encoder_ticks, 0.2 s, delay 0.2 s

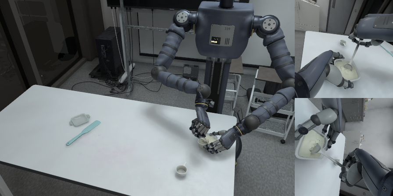R joints 43 18 -65 93 -3 -69 6, 614 -53 110, 51 -48 -71, 68 73 -1, 0, tips 18 36 106, 19 54 108, 7 44 69, -10 41 61, -22 40 56. L joints 34 32 -62 78 96 -19 12, 552 22 35, -12 -81 -57, -99 15 0, 81, tips 16 2 125, 21 -96 126, 4 -92 125, -12 -90 121, -27 -89 109. Torso joints 715. Camera 1486 27 964, -76 -27 -59, -30 95 -4
2536,2252,1309,3107,2019,1263,2113,0,18,36,106,19,54,108,7,44,69,-10,41,61,-22,40,56,2436,2410,1342,2934,3141,1836,2183,81,16,2,125,21,-96,126,4,-92,125,-12,-90,121,-27,-89,109,715

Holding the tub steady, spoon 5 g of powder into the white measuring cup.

2539,2266,1346,3081,2122,1309,2096,0,18,39,105,20,50,106,7,44,68,-10,41,61,-21,40,55,2437,2409,1342,2933,3141,1835,2184,67,16,-8,126,21,-91,126,4,-89,125,-12,-88,122,-27,-91,109,715
